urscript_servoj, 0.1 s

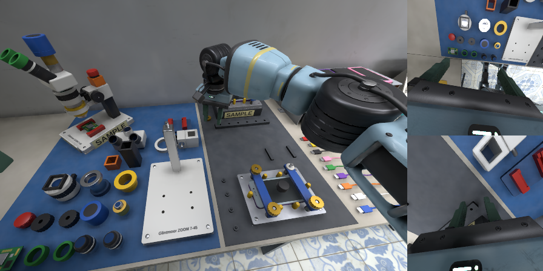R joints 127 1 -95 43 -83 89 65, 661 -48 57, 0 1 -100, 40 92 1, 40. L joints 159 67 -83 126 127 -112 68, 335 300 264, 1 1 -100, 0 -100 -1, 110. Torso joints 317. Base. Camera 223 -2 412, 71 -2 -71, -3 -100 0
servoj([2.2196, 0.0260, -1.6651, 0.7542, -1.4441, 1.5572, 1.1327]) # right
rq_move(162) # right
servoj([2.7766, 1.1627, -1.4485, 2.1953, 2.2102, -1.9631, 1.1786]) # left
rq_move(0) # left
set_torso([0.317])
set_base([0.000, 0.000, 0.0000])

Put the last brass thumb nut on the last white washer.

servoj([2.2116, -0.0006, -1.6665, 0.6957, -1.4438, 1.5600, 1.1008]) # right
servoj([2.7660, 1.1590, -1.4551, 2.1823, 2.1967, -1.9617, 1.1654]) # left
set_base([0.013, 0.002, 0.0000])
